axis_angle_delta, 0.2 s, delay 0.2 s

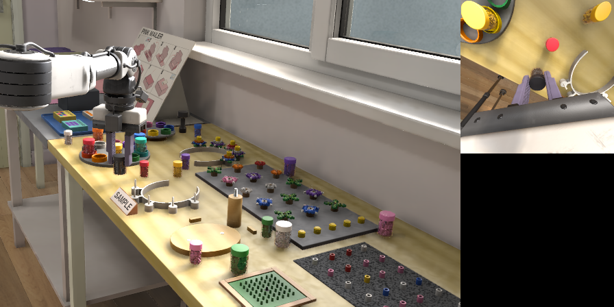R 631 -213 57, 0 0 -100, 42 -91 0, 29. Base. Camera -212 -1168 488, 76 57 -31, 62 -79 5

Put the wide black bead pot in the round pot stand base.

position: 2.3 6.0 4.4; rotation: -0.28 0.72 0.63 0.1; gripper: 2.4
